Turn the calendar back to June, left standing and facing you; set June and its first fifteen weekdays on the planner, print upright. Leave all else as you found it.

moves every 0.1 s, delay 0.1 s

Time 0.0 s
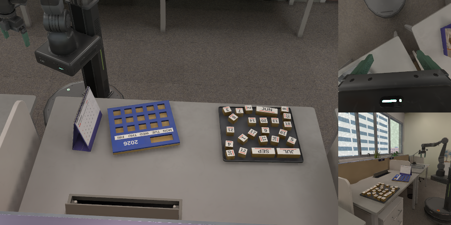C549 R337784602500600500588500452110e359708690

hold
R505499501499498500500
R514497502496494500500
R528495504493488500500
R542493507489482500500
R551491508487478500500
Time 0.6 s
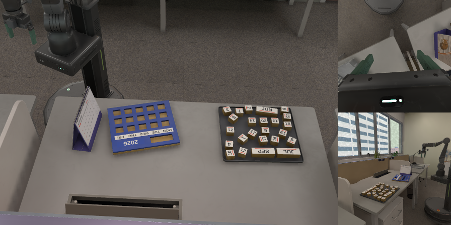C549 R346783603500600492593497464110e359708696

R555489509486476499500
R557489508485474499500
R558489508485474499500
R559489508485475499500
R559489508486475499500
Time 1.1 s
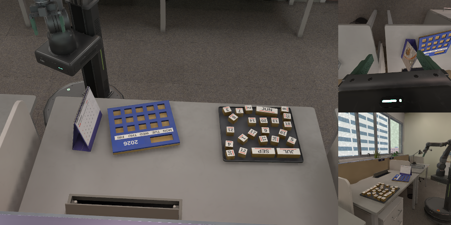C549 R380776609512593466598493517110e342714716

R558489509486475499500
R556490508486476499500
R546492507489481499500
R532493504492486499500
R518496502496492499500
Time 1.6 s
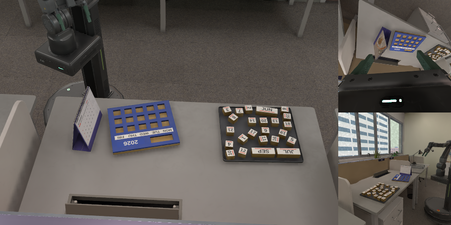C549 R405772614528584454586499552110e330715712

R507499501499497499500
hold
hold
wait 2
B500502500
B498506500
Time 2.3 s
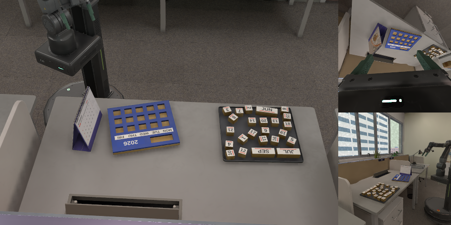C549 R408771615531583454583500556110e329715711

B496512501
B495519502
B494525502
B492530502
B490536503
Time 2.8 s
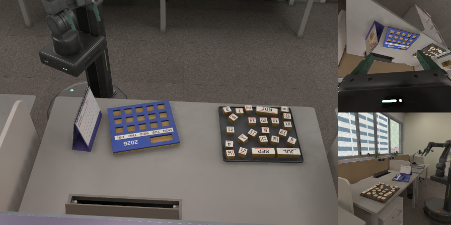C549 R416771613531583454583500556110e337715709

B488541503
B487546504
B486550504
B485554504
B484558504
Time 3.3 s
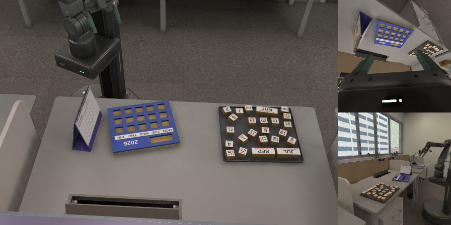C549 R441771608532583454582500557110e360715703

B483561505
B483563505
B482565505
B481568505
B481569506
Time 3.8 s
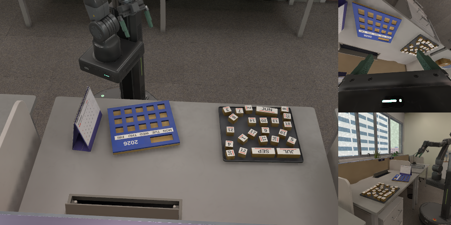C549 R481771601533583455581500559110e403715693

B481569506
B481569505
B481569505
B481568505
B481566505
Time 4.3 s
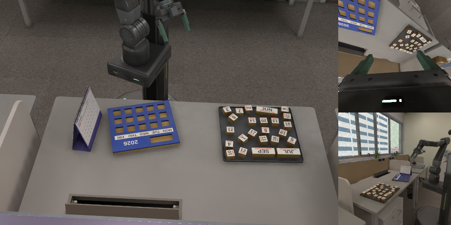C549 R518771595534583456580500560110e434715686

B482563505
B483561505
B484558505
B485554504
B486550504
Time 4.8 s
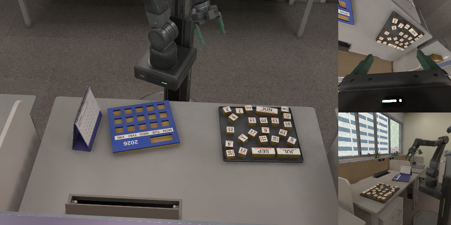C549 R555771590534583456579500562110e469715680

B488546504
B489541503
B490536503
B491530502
B493525502
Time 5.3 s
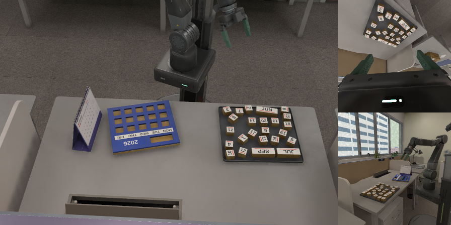C549 R583771586535583457578500563110e497715675

B495519502
B497513501
B498506500
hold
hold
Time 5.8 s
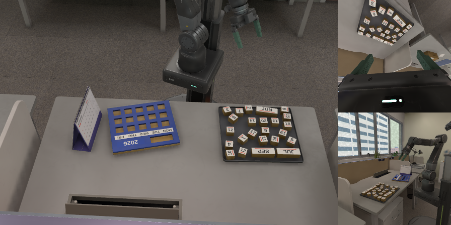C549 R591771585535583457578500563110e504715673

hold
hold
hold
R490502497500501500500
R477504494501502501500
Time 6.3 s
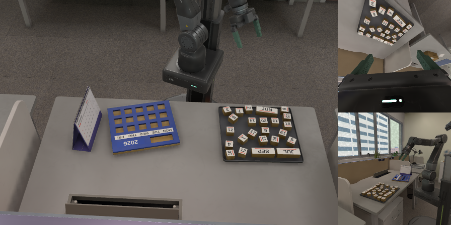C549 R591771585535583457578500563110e504715674

R461506490502503502500
R447508486503505502460
R439510484504507502460
R435511484505508503460
R434511483505508504500
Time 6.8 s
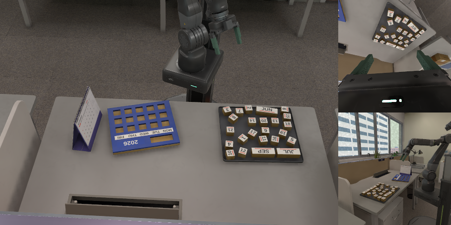C549 R565776578529586459583499556109e512716687

R436511483505508504460
R458508489504506503460
R484503495502503502476
R497500499
hold
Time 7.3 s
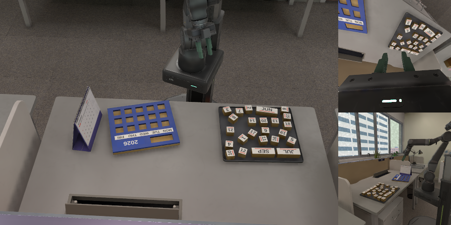C549 R543779572522590462588499548034e530714686

hold
R506500492
R513500483
R521501468501501500500
R521502456502503500500
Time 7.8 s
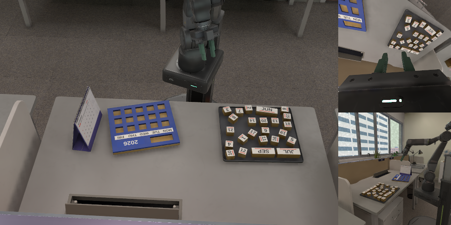C549 R547779567521590462588500548034e529712682

R496506456504506501500
R465509466506509501500
R443509480506509501500
R434508491505508501500
R432508496505508501500
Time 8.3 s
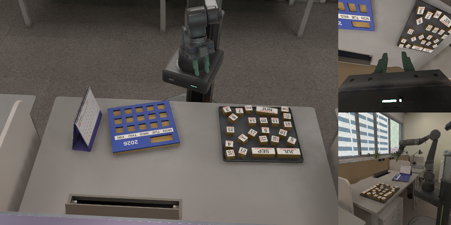C549 R534783548515594469593497536034e535708658

R432508497506508501500
R433508497506508501500
R433509497505508502500
R432509497505508502500
R432508497506508502500
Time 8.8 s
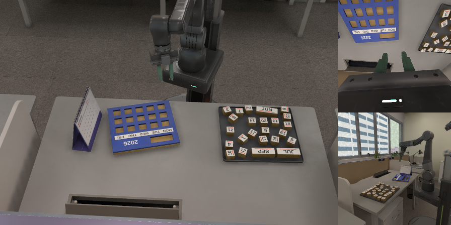C549 R498788545509597477598496521034e533709641

R433508497506508502500
R434508497506508502500
R433508497505507501500
R433508497505507501500
R434508498506508502500
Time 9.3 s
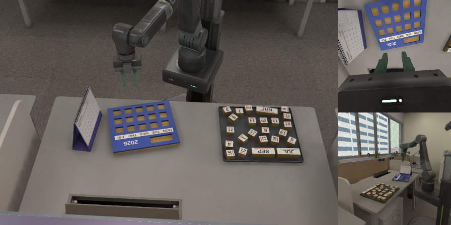C549 R461793541505599486600496506034e518714621

R435508497506508502500
R435509497506509502500
R437513497507510502500
R446523497505507502500
R457533496502503501500
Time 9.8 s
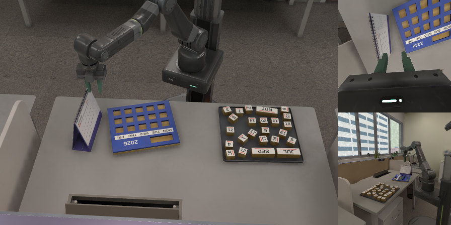C549 R425800538501600498599499489034e496729601

R474530497
R488522498500501501500
R497510500
R500503500
hold
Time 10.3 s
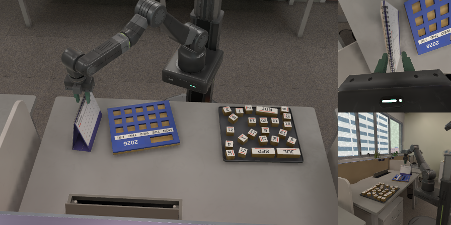C549 R414812536500600499599500487034e486740594

hold
hold
hold
R502498501
hold
R502498501
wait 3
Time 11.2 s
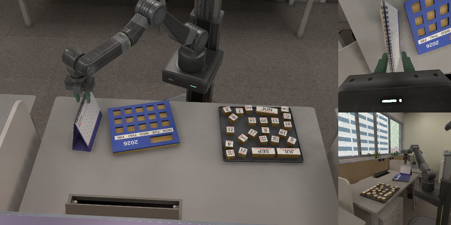C549 R415812536500600499599500487034e486739595

R495499504
R490499507501501500500
R493500506
R499499502
hold
hold
